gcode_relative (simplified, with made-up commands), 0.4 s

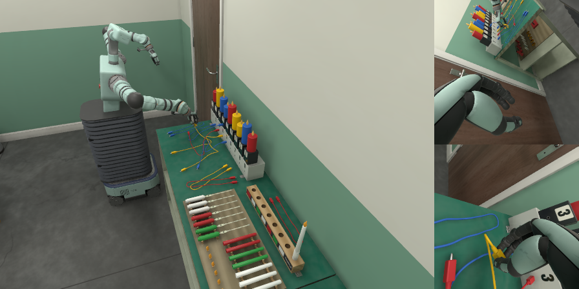R 503 -420 70, 16 -16 -97, 78 62 2, 7, tips 12 29 104, 20 49 105, 5 48 105. L 382 322 238, 18 8 -98, -42 91 0, 21, tips 13 -23 104, 20 -56 105, 6 -56 105. Base. Camera 141 -1955 1076, 26 76 -60, 95 -32 0

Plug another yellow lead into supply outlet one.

T1 G91 G1 X24.1 Y18.9 Z1.6 A-0.2 B0.4 C15.6 S0.0
T1 M100 (thumb) 0.1 3.9 -2.5
T1 M100 (index) -1.0 -3.5 -1.9
T1 M100 (middle) 0.1 -1.7 -1.1
T2 G91 G1 X0.0 Y0.0 Z0.0 A0.0 B0.0 C0.0 S20.6
